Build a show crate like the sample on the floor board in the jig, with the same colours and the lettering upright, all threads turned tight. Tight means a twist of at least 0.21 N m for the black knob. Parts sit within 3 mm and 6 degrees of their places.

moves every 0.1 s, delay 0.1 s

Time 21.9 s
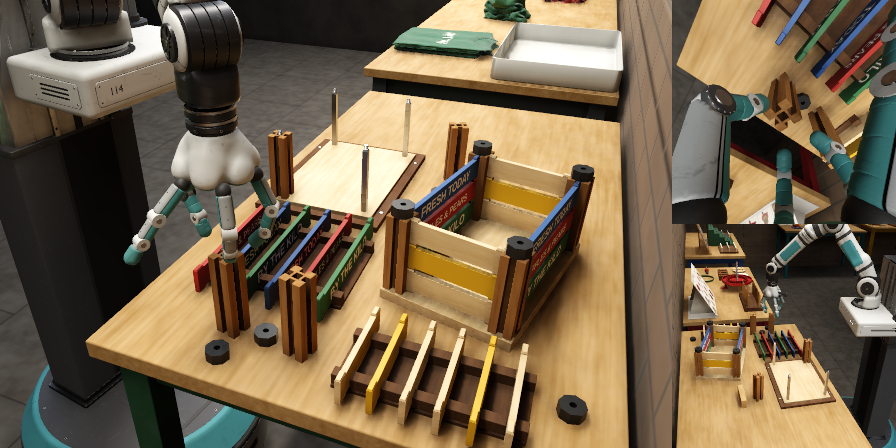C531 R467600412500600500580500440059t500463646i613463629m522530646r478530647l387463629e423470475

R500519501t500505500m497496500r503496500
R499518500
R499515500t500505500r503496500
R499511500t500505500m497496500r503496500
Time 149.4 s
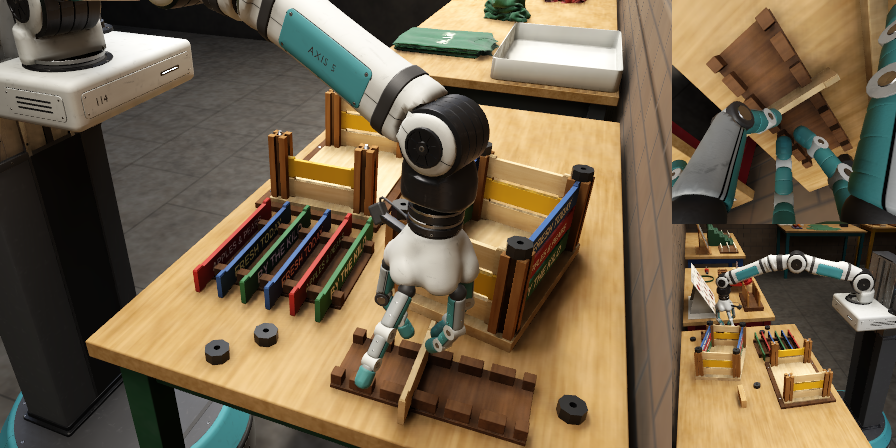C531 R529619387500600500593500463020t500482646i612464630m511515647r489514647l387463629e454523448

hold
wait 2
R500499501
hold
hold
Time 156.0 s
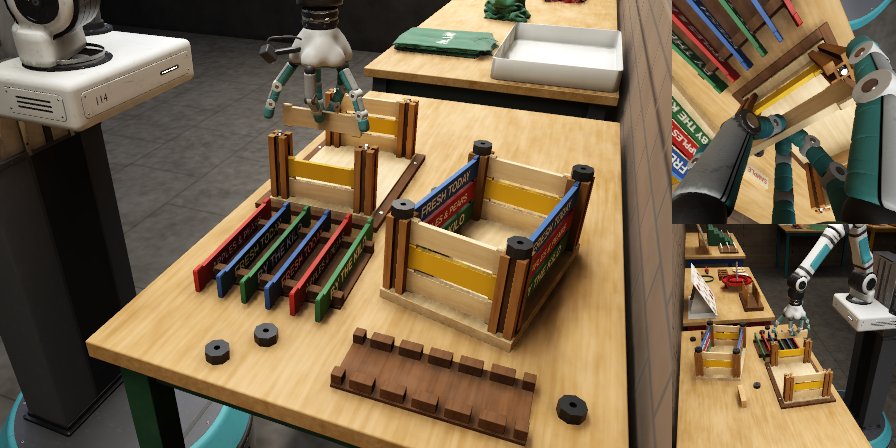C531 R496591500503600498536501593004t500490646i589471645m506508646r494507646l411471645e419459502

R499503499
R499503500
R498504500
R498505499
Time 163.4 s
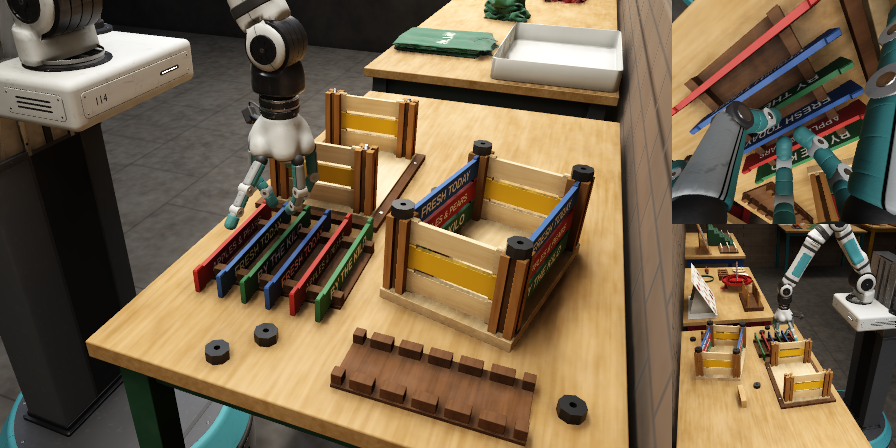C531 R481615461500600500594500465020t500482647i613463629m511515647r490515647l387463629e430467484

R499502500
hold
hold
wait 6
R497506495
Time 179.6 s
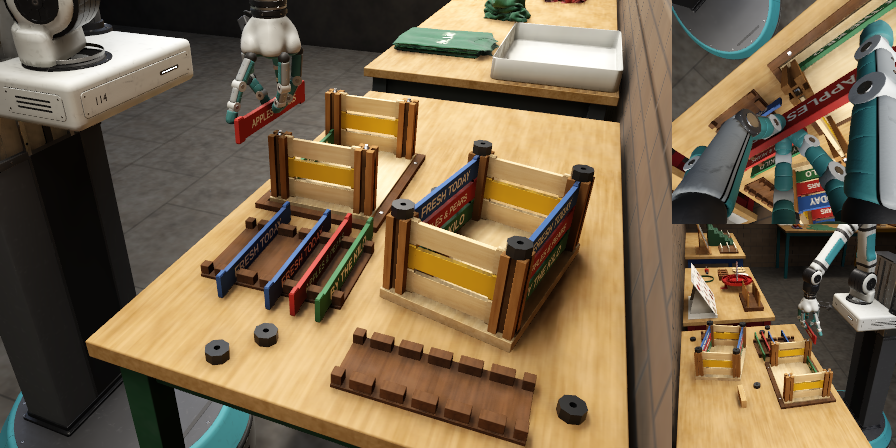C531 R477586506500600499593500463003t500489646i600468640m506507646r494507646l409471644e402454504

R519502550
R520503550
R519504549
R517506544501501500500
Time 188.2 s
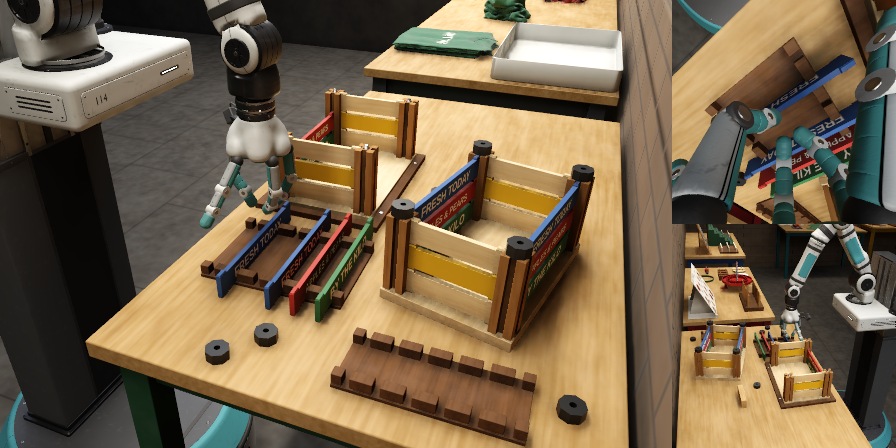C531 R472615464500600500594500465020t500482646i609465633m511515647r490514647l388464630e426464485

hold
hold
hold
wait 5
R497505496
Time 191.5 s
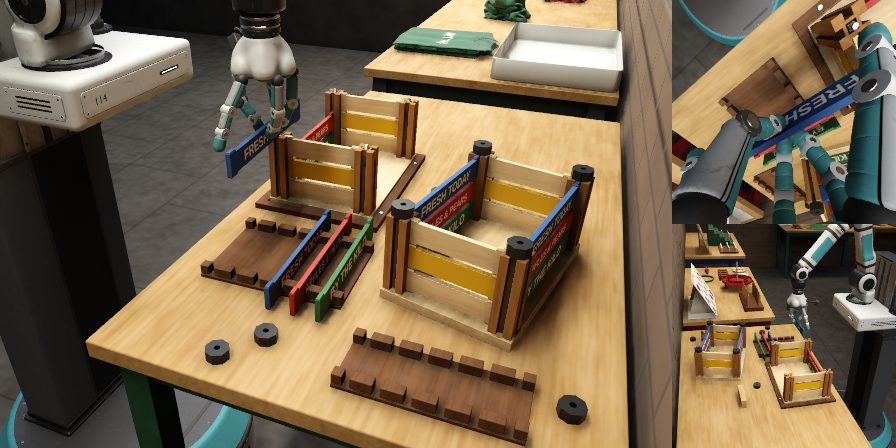C531 R475587483500600500593499464004t500490646i598468641m506508647r495508647l406469643e403454499

R513496551
R513499551501501500500i497501502l504501502
R513501552
R513501552i499500500m488485487
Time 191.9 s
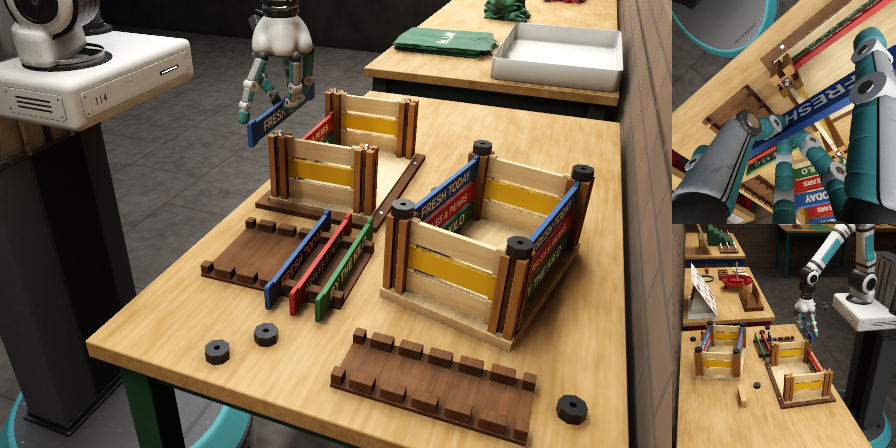C531 R482586509500600499593500463004t500490646i594469643m506508647r495508647l410471645e405455504

R513501552
R512503551
R512505549i498501501m488485488
R511506545501501500500
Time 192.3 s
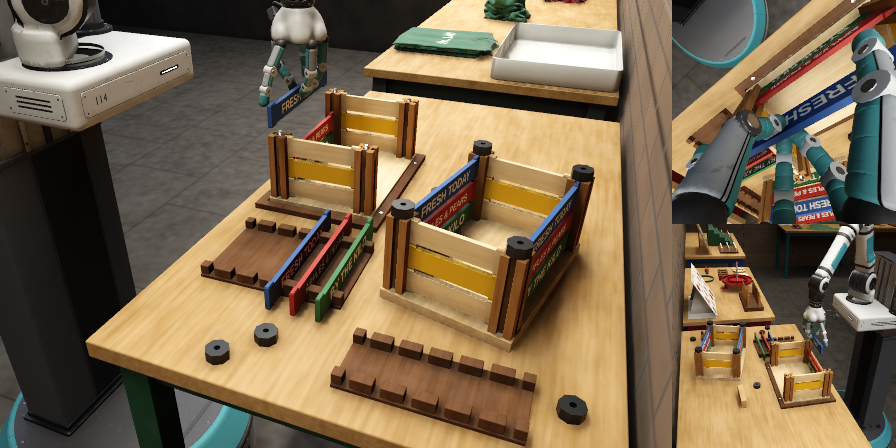C531 R486587528500600499593500463004t500490646i594469643m506508646r495508647l410471645e412457509

R508507532
R504508518i498501501
R501505507
hold
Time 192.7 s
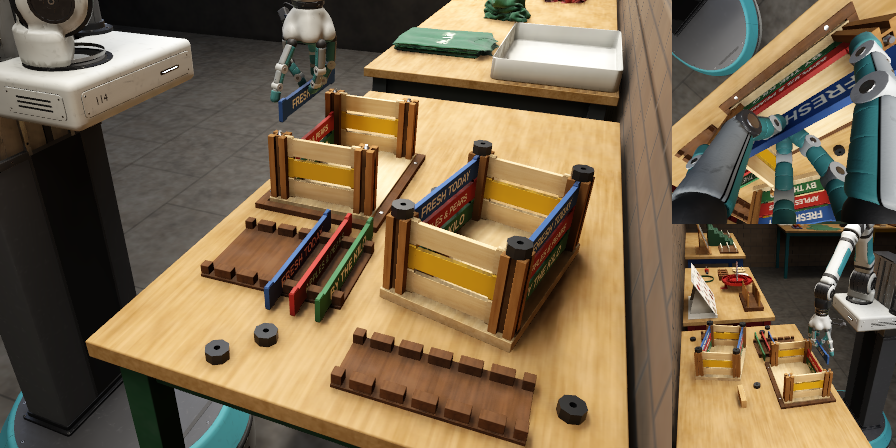C531 R489590538500600500593500462004t500490646i592470644m506508647r495508647l410471645e417459513

R499499500i498500501r513479483
hold
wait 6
Rm489486489
R499502499
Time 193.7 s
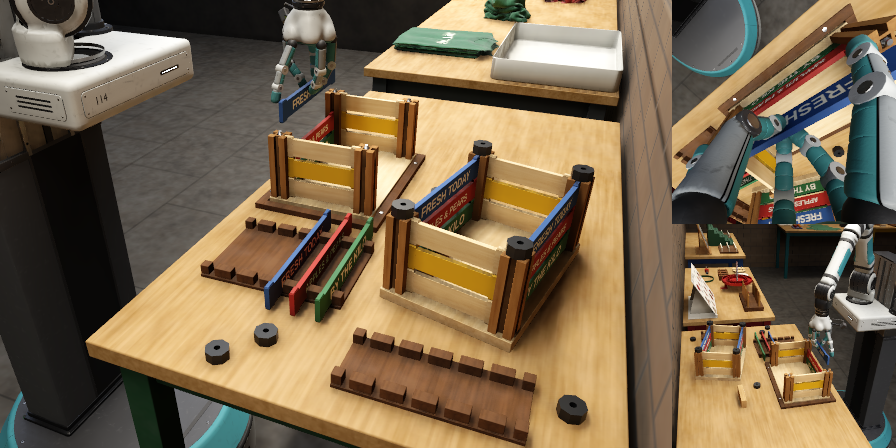C531 R489590538500600500593500462004t500490646i590470645m506508647r495508647l410471645e417459513

R499507499500499498500
R498510500
R498508500
R499505499
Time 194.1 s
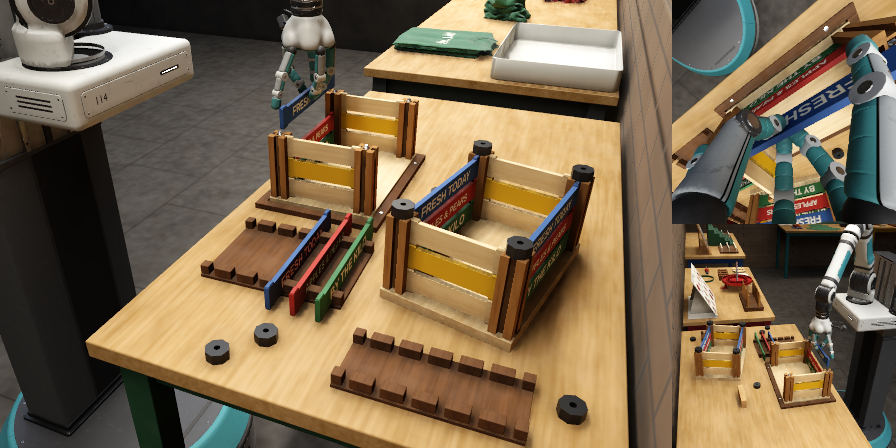C531 R489593538502600500593499463004t500490646i590470645m506508647r495508647l410471645e419459514

R499504498r513478482
R499503499
R499502499
R499502499
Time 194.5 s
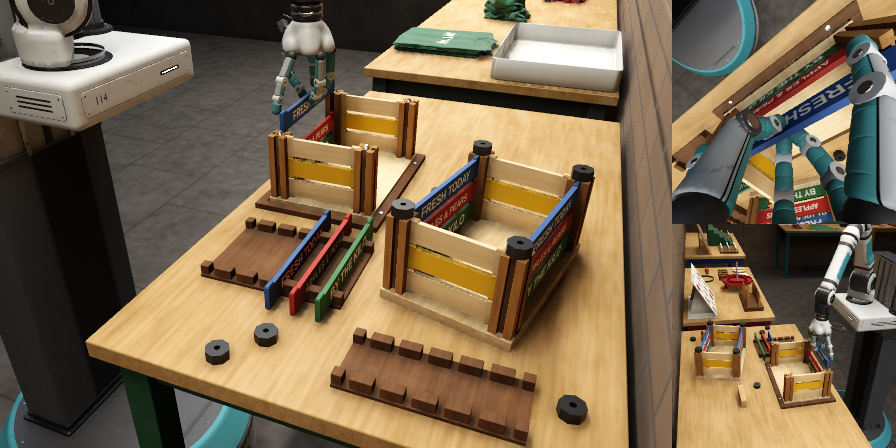C531 R489595538502600500593499463004t500490646i590470645m506508647r494508647l410471645e420460514

R498503499
R499504500499500500500
R499505500498500501500
R499504500
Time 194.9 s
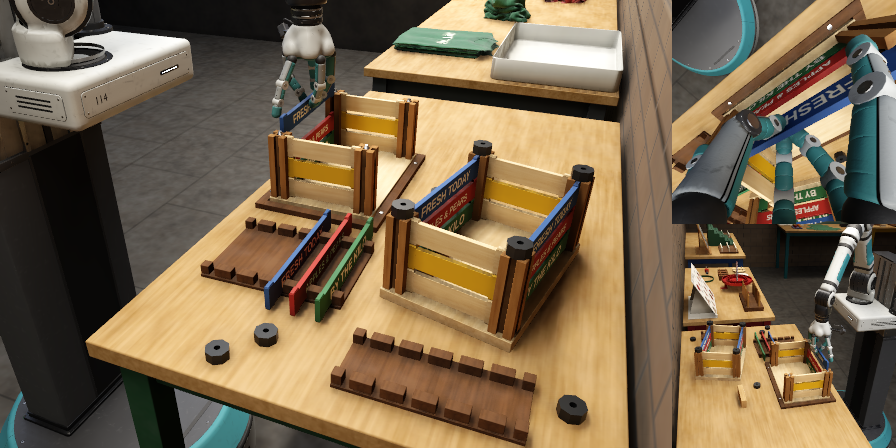C531 R489598538501600498593499463004t500490646i590470645m506508647r494508647l410471645e422461515

R499501500499500500500
R499499500
hold
Rt501522485m489487490r513478481
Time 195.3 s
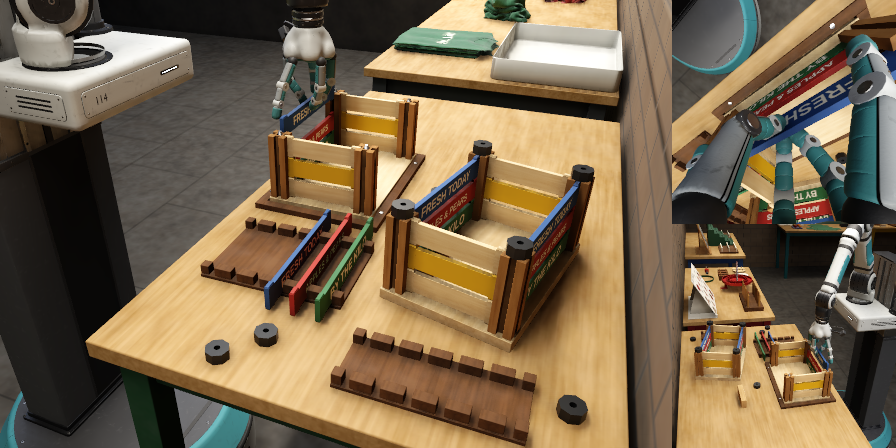C531 R489598538501600498593498463004t500490646i590470645m506508647r494508647l410471645e422461516

R499501499
R499505499
R499510499
R499514500
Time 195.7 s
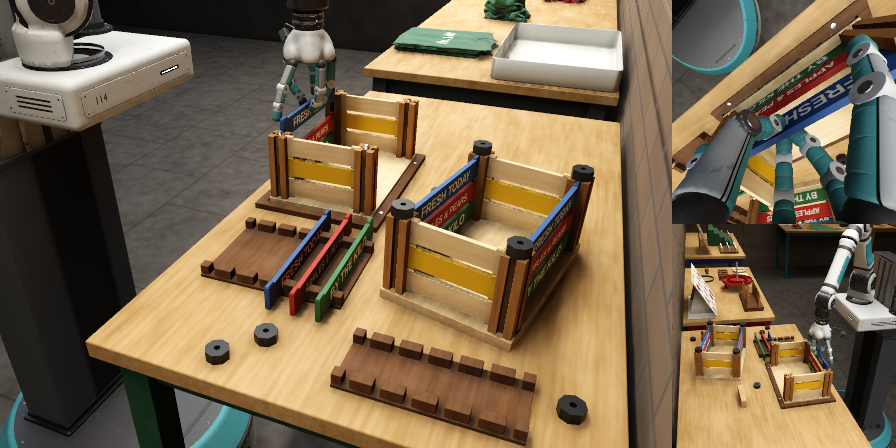C531 R489600538501600498593499463004t500490646i590470645m506508647r495508647l410471645e424462516

R499514500
R499510499
R499504499
hold
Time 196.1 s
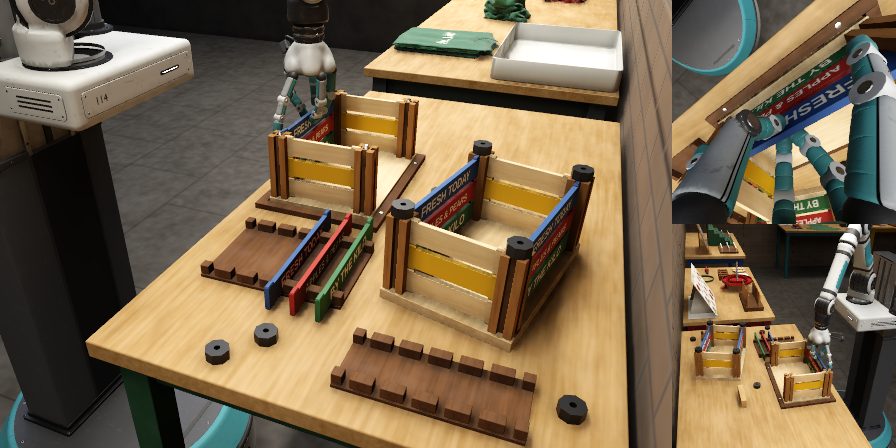C531 R489605538501600498593498463004t500490646i590470645m506508647r495508647l410471645e427464517

hold
Rt501518488m491490492r511481485
Rt500507496m497496497r504492495
Rt500499500m500501500r500501500
hold
Rt500499500m500501500r500500499
Rm500500499r500500499
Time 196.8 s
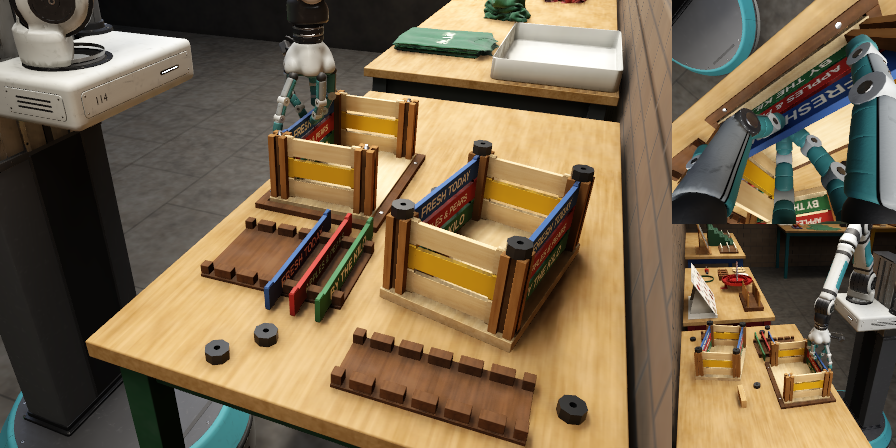C531 R489605538501600498593498463008t500487647i590470645m508510647r493510647l410471645e427464517

Rt500498499m501502499r499501499
Rt500494499i507498496m503505499r496505499l493498497
Rt500493500i513496492r496505500l487496492
Rt500495500i516495489r497504500l487496492
Rt500499501i514496490l487496491
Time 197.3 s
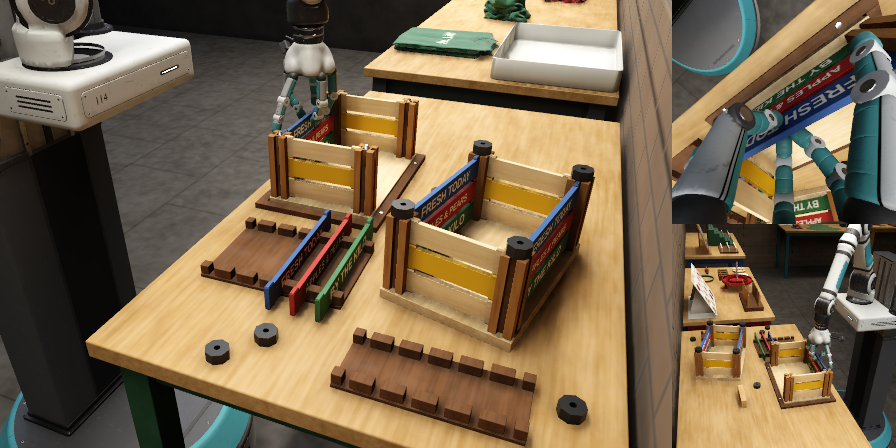C531 R489605538501600498593498463018t500482646i597468641m510514646r490513646l403468641e427464517

Ri511497492l489496492
Ri508498494l491497493
Ri505498496l494498495
hold
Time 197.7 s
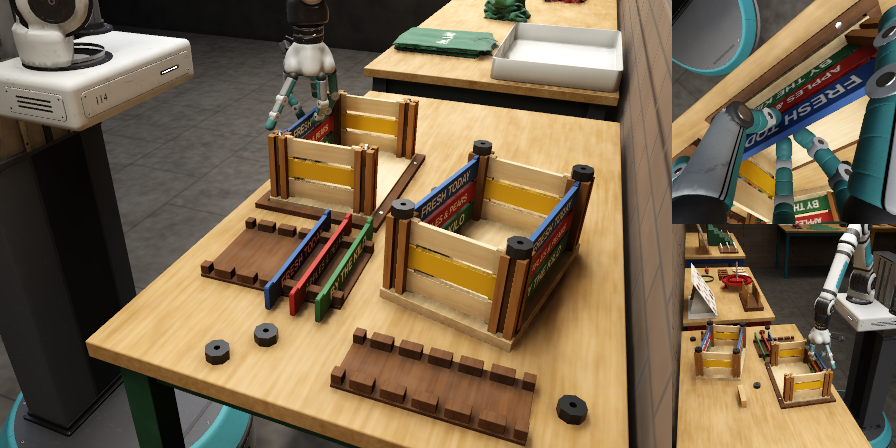C531 R489605538501600498593498463020t500482647i611464630m511515646r490515646l389464631e427464517

R499498499
R499491499l499500499
R499481498
R501471490
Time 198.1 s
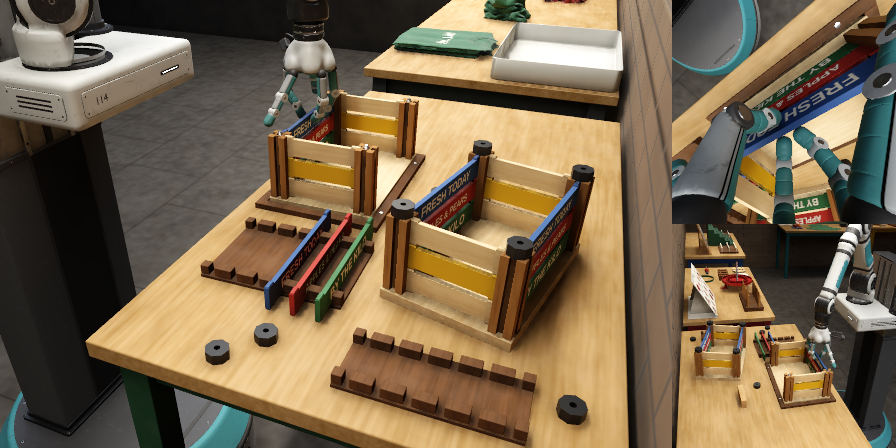C531 R489601538501600498593498463020t500482647i612463630m511515646r490515646l388464630e425462516

R503466479
R506473465l498499498
R509485453500499500500
R511494447
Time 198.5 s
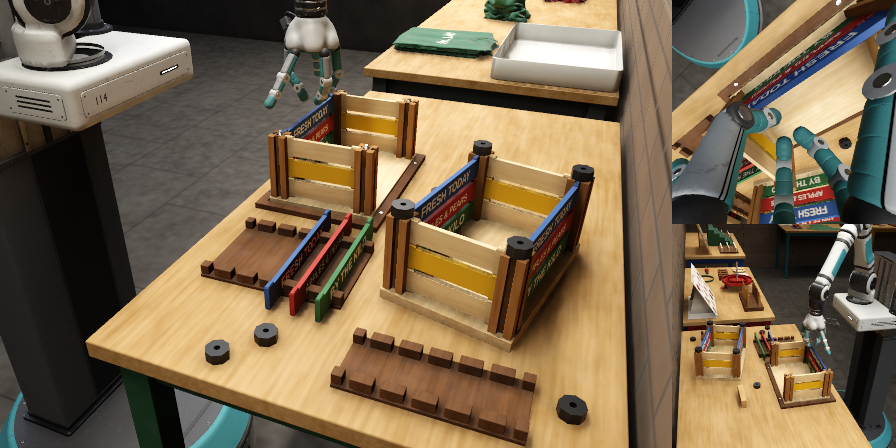C531 R493590521501600498593499464020t500482647i612463630m511515646r490515646l388463630e418459509

R512496446500500500500l499500499
R511498446500500500500
R510499446
R511499447
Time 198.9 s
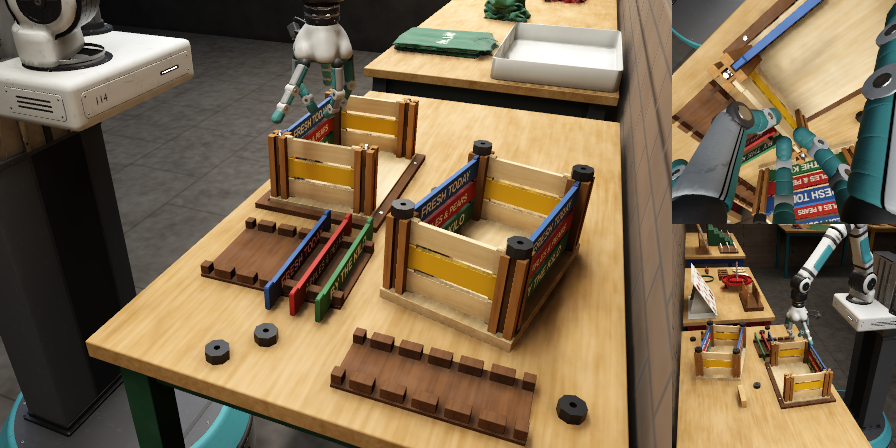C531 R498590500501600499593499464020t500482647i612463630m511515646r490515646l389464631e421459502

R511499447500500500500l498499498
R511501446
R511503446
R510508448l499500499
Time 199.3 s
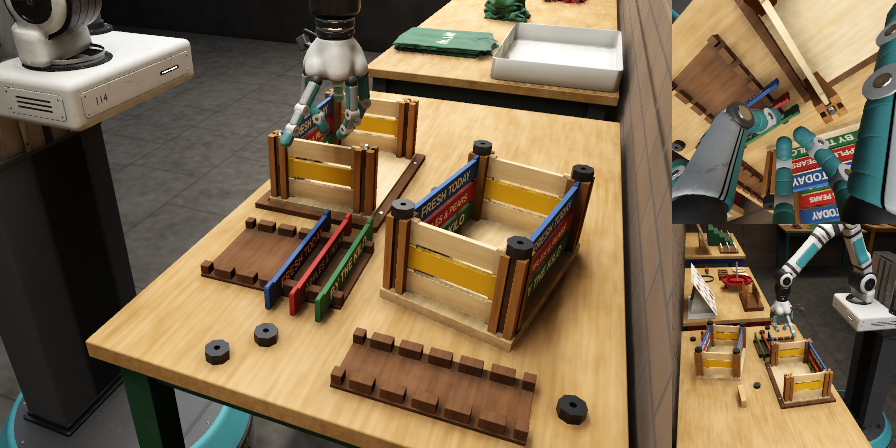C531 R503590477500600500593500464020t500482647i612463630m511515646r490515646l387463629e426462494

R510513450
R509521453500499500500
R508529458
R506537468
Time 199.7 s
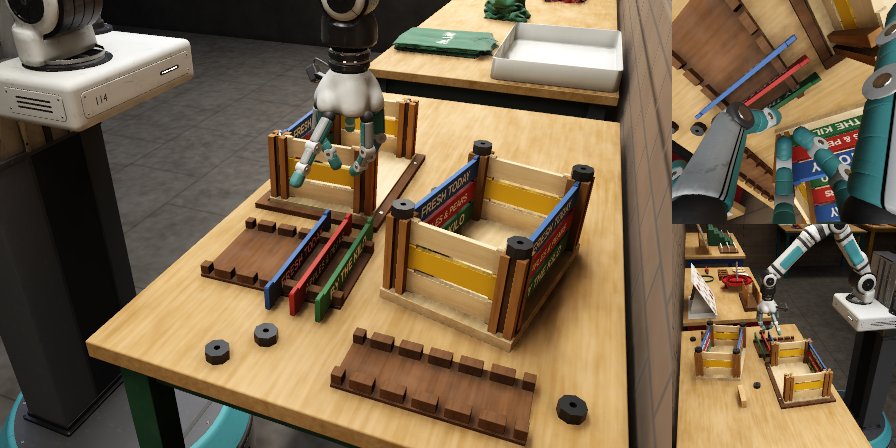C531 R508600456500600501594500465020t500482647i612463630m511515646r490515646l387463629e436470484

R504541479
R501534490
R499522496
R499510499
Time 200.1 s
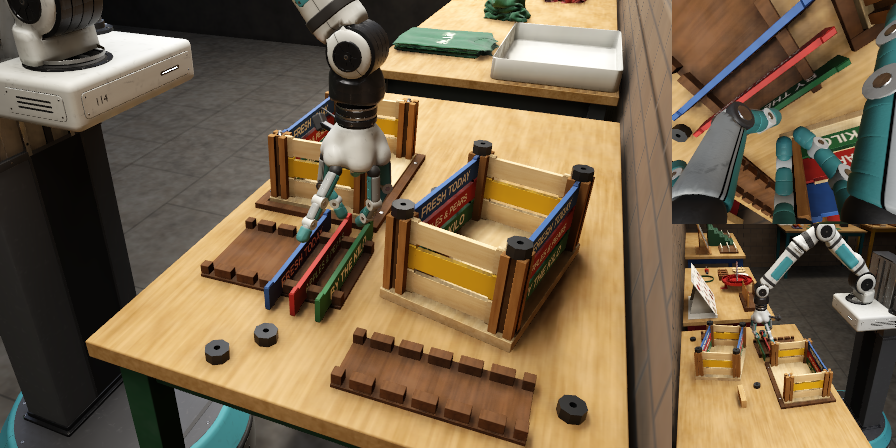C531 R509615450500600500594500465020t500482647i612463630m511515646r490515646l387463629e444478478

R499502500
hold
hold
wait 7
R497505495
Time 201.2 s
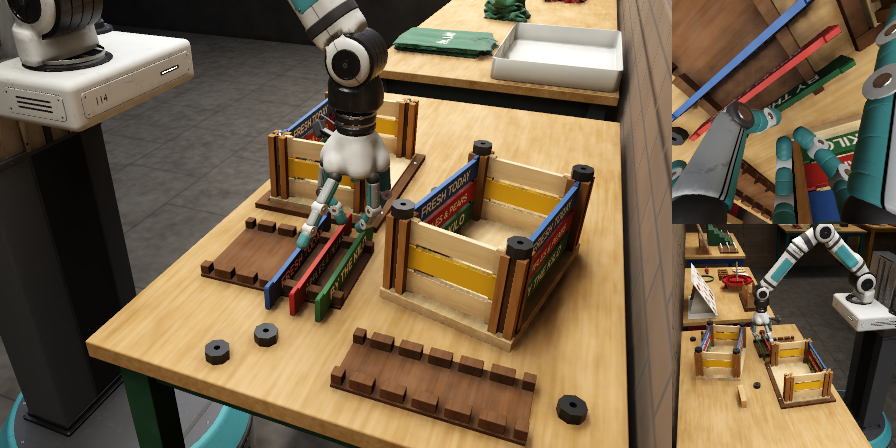C531 R509615450500600500594500465020t500482647i612463630m511515646r490515646l387463629e444479478

R495512491
R494518487
R494521487
R495521491
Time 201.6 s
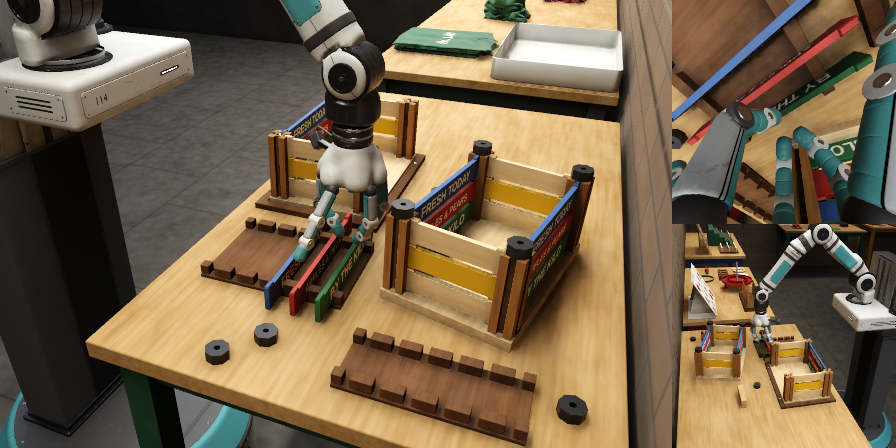C531 R508621446500600500594500465020t500482647i612463630m511515646r490515646l387463629e447483474

R498518496t500502500m500499500r501499500
R499514498t500505500m498496500r503496500
R499510499t500506500
R499504500t500506500m497496500r503496500
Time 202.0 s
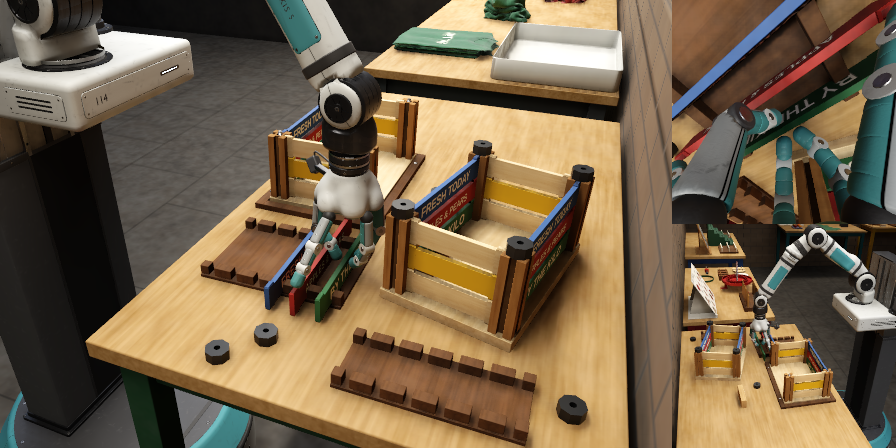C531 R507629444500600500594500465016t500485647i613463629m510513646r491513647l387463629e450487472

Rt500506500m497496500r503496500
Rt500506500m497496500r503496500l501500501
Rt500501499m497496500r500499500
R499499500t500509494m495494495r504493495l503501503
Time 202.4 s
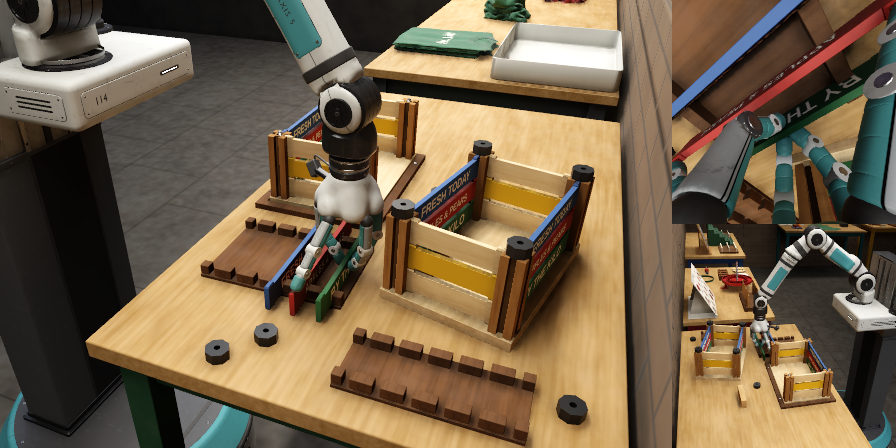C531 R507629444500600500594500465008t500489648i613463629m508510648r493510648l386463628e450487472

R499492500t500518488i496502504m491488490r509487490l505502505
R498481500t500524482i493503507m488484485r513482485l507502506
R498464501t500523484i493503507m489484487r512483487l507502506
R499450501i493502506l506502505
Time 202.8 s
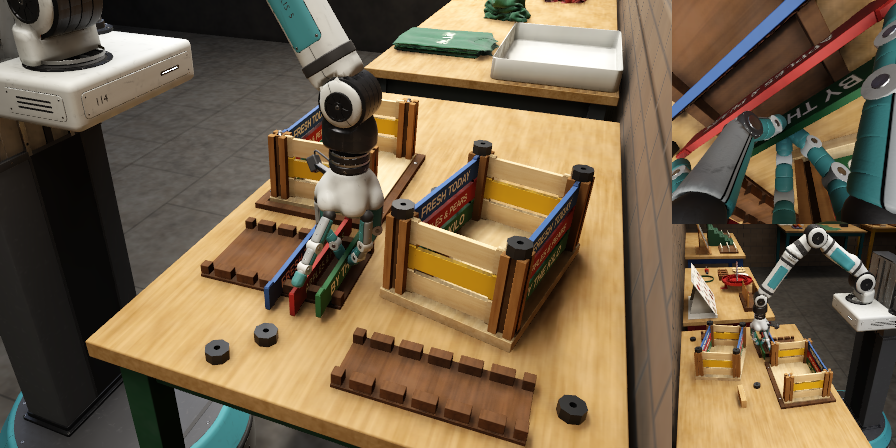C531 R507624444500600500594500465005t500491646i609465633m506509646r494509646l391465633e446482474

R500445504i493502505r511483487l506502505
R502446509l506502505
R504449516i496501503l506502504
R506453524i495501503l503501502
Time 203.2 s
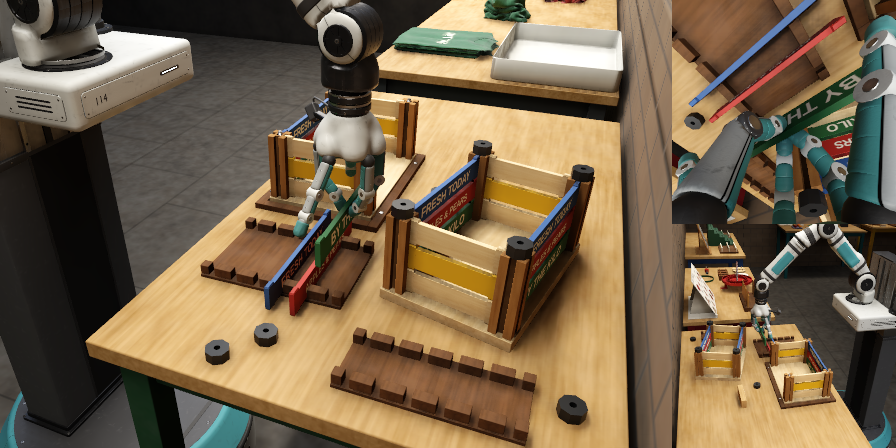C531 R508601447501600500594499465004t500491646i601467639m506509646r494509646l398467638e436471481

R509462534
R511472542501501501500i498501501l503501502
R513484548i498501501
R514493550i497501502
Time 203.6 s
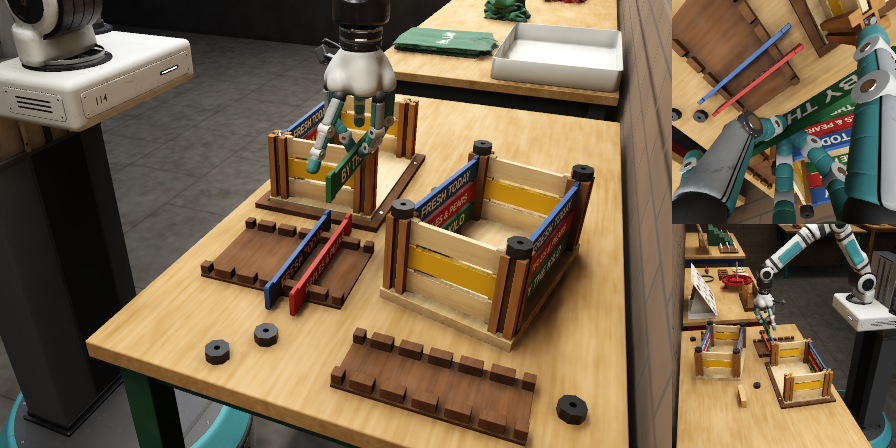C531 R513586466500600500593500464004t500491646i597468641m506509646r494509646l402468641e432466490

R514498551
R513499552500501499500
R513499552
R513500551
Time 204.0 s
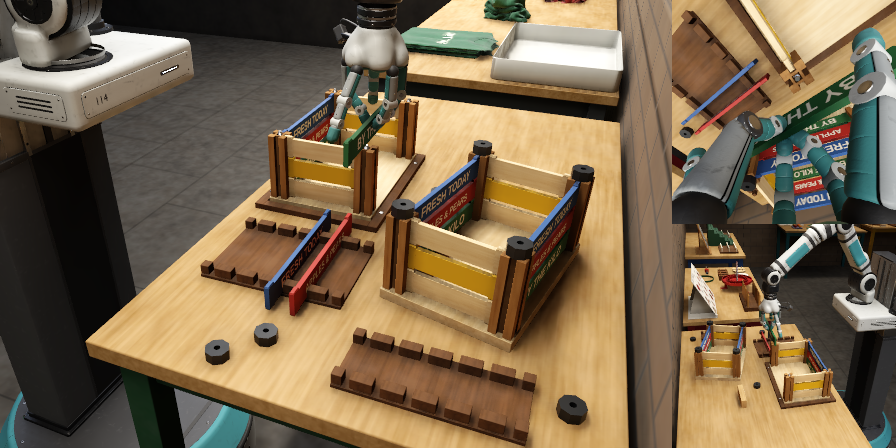C531 R519585487500600499593500463004t500491646i594469643m506509646r494509646l403469642e434467498

R513501551501500500500
R514501551
R513502549
R511504544
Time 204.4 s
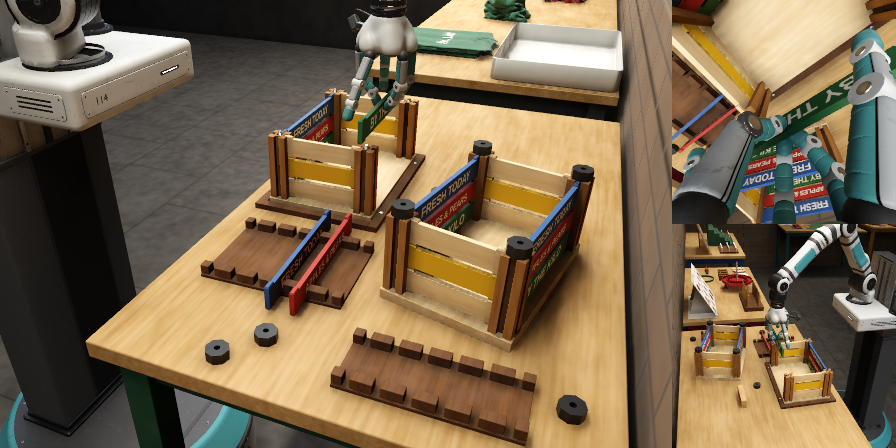C531 R525586509500600500593500463004t500491646i594469644m506509646r494509646l403469642e439470506

R508506532
R504506518
R501504507501501500500
Ri501500499m490483487r511482486
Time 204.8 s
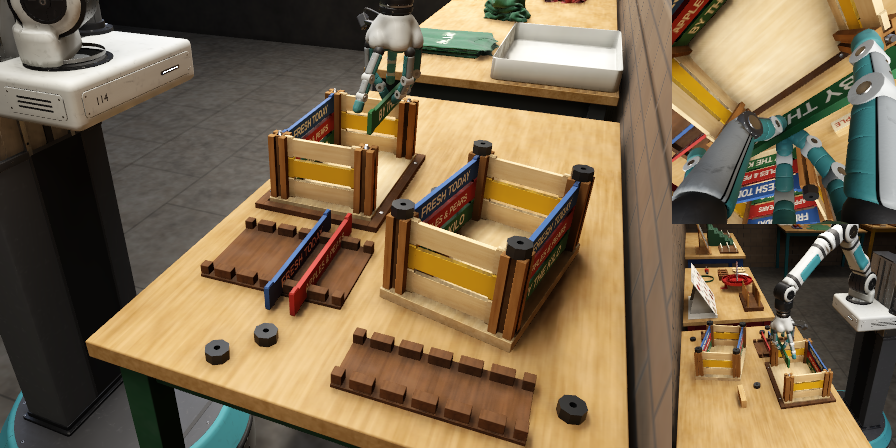C531 R528589522500600500593500463004t500491646i594469644m506509646r494509646l403469642e442473510

hold
hold
Ri498501501
hold
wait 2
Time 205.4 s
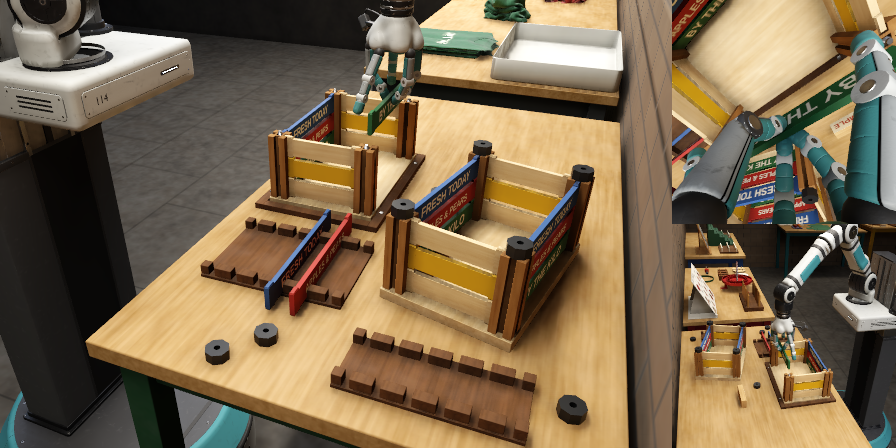C531 R529589522500600500593501462004t500491646i592470644m506509646r494509646l403469642e442473510

hold
R498505500501500499500
R498510500502500499500
R498510499
R499507499501500500500
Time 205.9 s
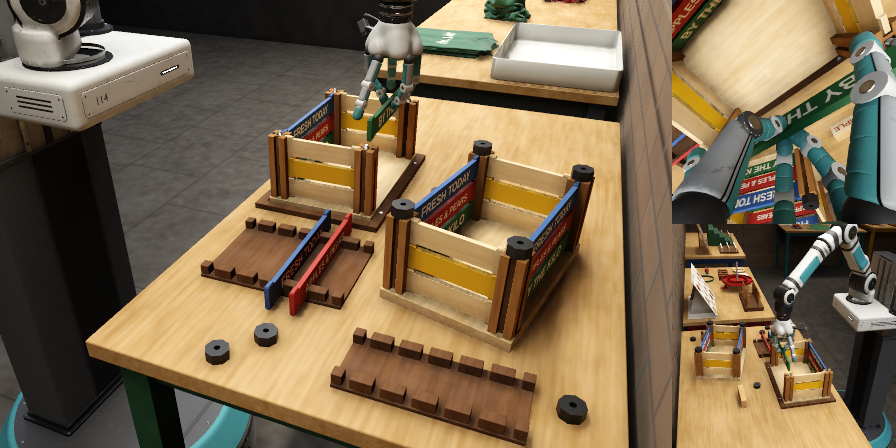C531 R528593522500600502593501462004t500491646i592470644m506509646r494509646l403469642e444473510

R498504499
R498502499
R498502499
R498503499
